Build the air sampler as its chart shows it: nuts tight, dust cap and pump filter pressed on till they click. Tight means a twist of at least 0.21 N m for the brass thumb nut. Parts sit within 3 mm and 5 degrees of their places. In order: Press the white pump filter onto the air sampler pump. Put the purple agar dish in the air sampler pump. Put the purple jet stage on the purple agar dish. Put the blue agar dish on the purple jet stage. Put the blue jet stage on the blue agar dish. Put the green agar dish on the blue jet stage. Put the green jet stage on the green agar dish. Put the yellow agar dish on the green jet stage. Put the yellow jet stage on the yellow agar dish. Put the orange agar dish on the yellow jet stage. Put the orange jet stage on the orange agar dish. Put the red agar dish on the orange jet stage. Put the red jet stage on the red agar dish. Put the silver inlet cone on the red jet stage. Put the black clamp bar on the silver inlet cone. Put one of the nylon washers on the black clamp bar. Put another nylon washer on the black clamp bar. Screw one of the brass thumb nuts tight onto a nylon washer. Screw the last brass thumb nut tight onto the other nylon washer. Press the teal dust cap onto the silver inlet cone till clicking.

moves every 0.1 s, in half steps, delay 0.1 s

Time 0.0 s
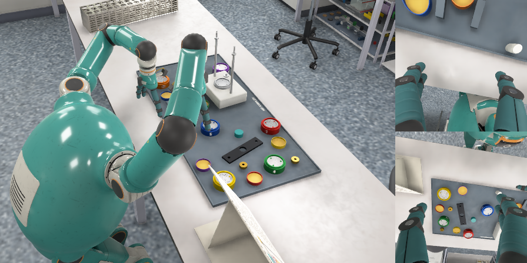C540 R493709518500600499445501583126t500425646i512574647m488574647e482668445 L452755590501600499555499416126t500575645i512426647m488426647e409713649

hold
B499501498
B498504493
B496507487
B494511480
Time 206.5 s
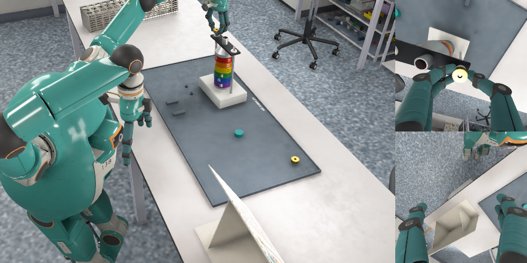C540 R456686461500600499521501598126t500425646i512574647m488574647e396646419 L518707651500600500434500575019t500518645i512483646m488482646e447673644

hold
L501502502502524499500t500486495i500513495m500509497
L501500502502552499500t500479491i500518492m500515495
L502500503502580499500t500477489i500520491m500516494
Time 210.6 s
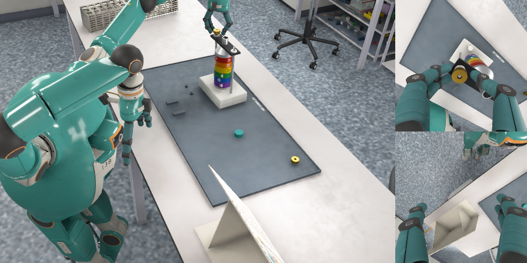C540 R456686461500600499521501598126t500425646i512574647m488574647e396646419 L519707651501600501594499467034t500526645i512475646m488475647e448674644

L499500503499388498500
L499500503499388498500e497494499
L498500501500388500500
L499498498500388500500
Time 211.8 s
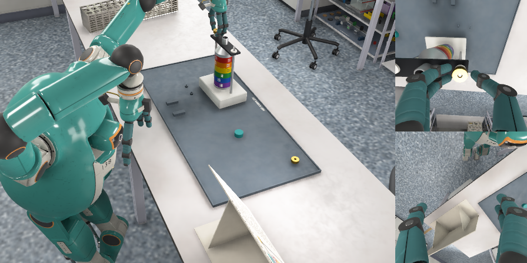C540 R456686461500600499521501598126t500425646i512574647m488574647e396646419 L518707651501600501440500580035t500527645i512475646m488475647e447673644

L497500499500388500500
L499500498500396500500
L499500498500436500500e497496499
L500500500500476500500
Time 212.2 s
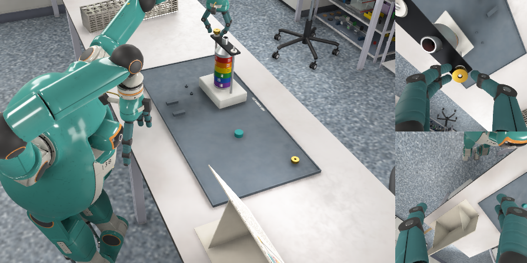C540 R456686461500600499521501598126t500425646i512574647m488574647e396646419 L518707650501600501403500524035t500527645i512475646m488475647e446673644

hold
hold
L500500500500502500500t500497500i500503500m500504500
L500500500500506500500t500489500i500511500m500512500
L500500500500516500500
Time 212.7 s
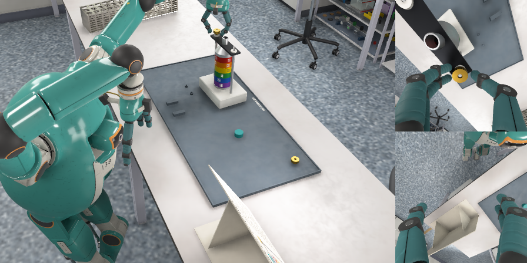C540 R456686461500600499521501598126t500425646i512574647m488574647e396646419 L518707651501600501402501522032t500525645i512476646m488476647e446673644

L500500500500534500500t500490500i500510500m500507500
L499500503500568500500t500496498i500503499m500504498
L499500503500600500500t500486494i500510496m500511495
L499500503500614500500t500478488i500517492m500518491
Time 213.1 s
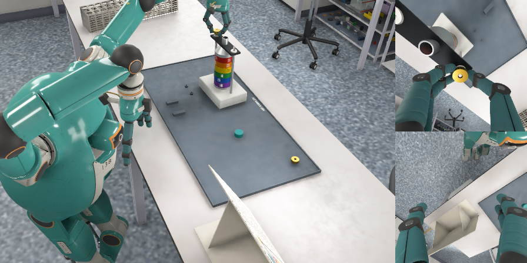C540 R456686461500600499521501598126t500425646i512574647m488574647e396646419 L518707651501600501418500558020t500519646i512481647m488482647e446673644

L501500502500616500500m500518492e499496498
L502498503500616500500t500477489i500520492m500520492
L502498503500616500500
L503498501502616499500
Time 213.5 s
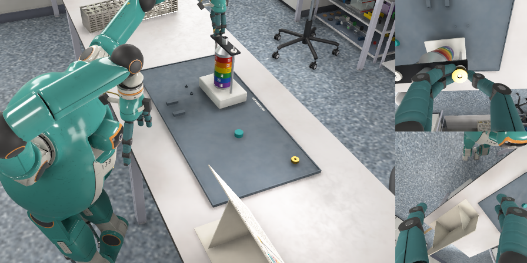C540 R456686461500600499521501598126t500425646i512574647m488574647e396645419 L518708651501600500492500600017t500517644i512482646m488483646e447673644

L503498501502618499500
L503498501500618500500
L503498501501616502500
L503498501502616499500e501496497
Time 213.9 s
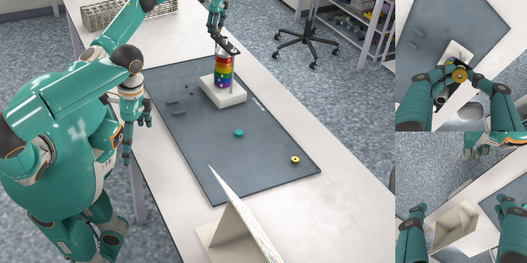C540 R456686461500600499521501598126t500425646i512574647m488574647e396645419 L519708651501600500572499570017t500517644i512482646m488483646e447674644

L503498501502618499500
L500498500500616500500
L500498500500616500500
L500498500500616500500
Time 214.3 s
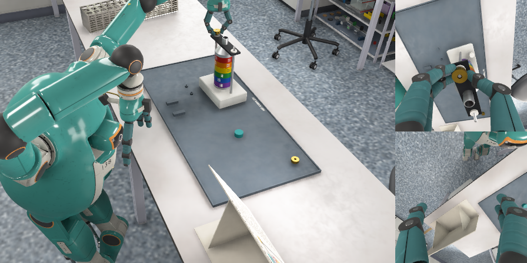C540 R456686461500600499521501598126t500425646i512574647m488574647e396646419 L519708650501600501599499489017t500517644i512483646m488483646e447674644

L500498500502616499500
L500498500502618499500e497496499
L500498500500618500500
L500498500500616500500
